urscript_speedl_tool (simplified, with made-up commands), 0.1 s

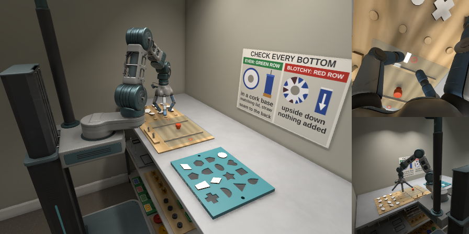R -78 464 1201, 0 100 -1, 100 0 8, 41, tips 0 -30 158, 124 0 138, 0 30 158, -124 0 138. Base. Camera 558, -1 40 92, 100 1 0

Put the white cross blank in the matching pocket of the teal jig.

speedl(in_tool([0.288, -0.064, 0.019, -0.01, -0.01, 0.18]), a=5)
rq_move(190)
set_thumb([0.000, 0.000, 0.000])
set_index([0.000, 0.000, 0.000])
set_middle([0.000, 0.000, 0.000])
set_ring([0.000, 0.000, 0.000])
set_base([0.000, 0.000, 0.00])
